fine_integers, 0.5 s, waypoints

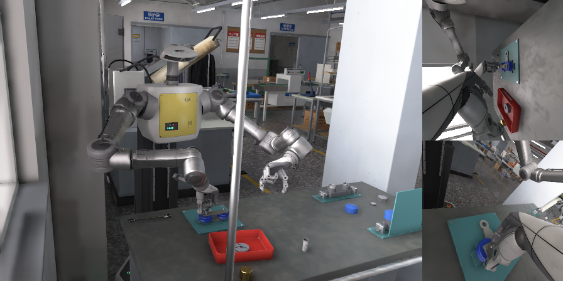R 550 -120 50, 1 -1 -100, -36 93 -1, 5, tips 17 35 122, 18 67 124, 7 47 78, -11 43 70. L 698 102 153, 56 -53 -64, 66 75 -4, 43, tips 12 -10 134, 16 -91 135, 7 -47 80, -11 -43 71. Camera 1575 -855 678, -78 57 -25, 58 81 4
55020,-11979,4962,-5806,30824,-144,510,1716,3545,12246,1823,6667,12385,702,4683,7813,-1072,4311,6997,69815,10220,15271,7933,21637,-4246,4315,1193,-995,13390,1639,-9136,13541,694,-4724,8007,-1066,-4312,7092

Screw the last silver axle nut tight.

55151,-11824,4837,-18306,25574,-46,448,1706,3580,12243,1805,6670,12359,697,4708,7952,-1072,4312,7148,69820,10310,15259,7931,21632,-4265,4336,1206,-919,13347,1643,-9187,13534,695,-4724,8018,-1065,-4327,7057
